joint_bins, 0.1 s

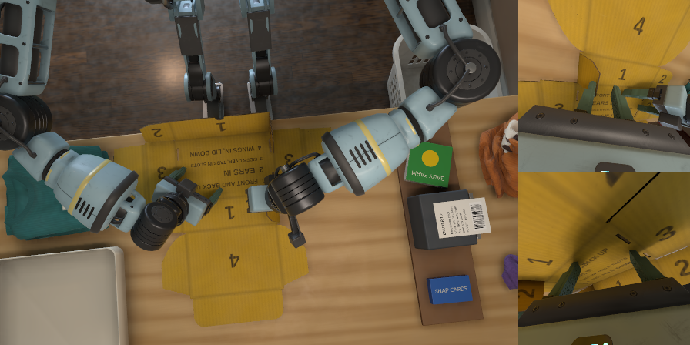R joints 93 24 -89 75 108 -82 81, 453 -72 18, -48 32 -82, -56 -83 0, 89. L joints 110 29 -101 94 -89 62 -116, 518 70 82, 3 -28 -96, 1 -96 28, 29. Torso joints 425. Base. Camera 578 54 942, -15 1 -99, 8 100 0

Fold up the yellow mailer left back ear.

128 129 128 129 128 128 128 208 122 126 129 125 126 120 126 71 128 128 128 128
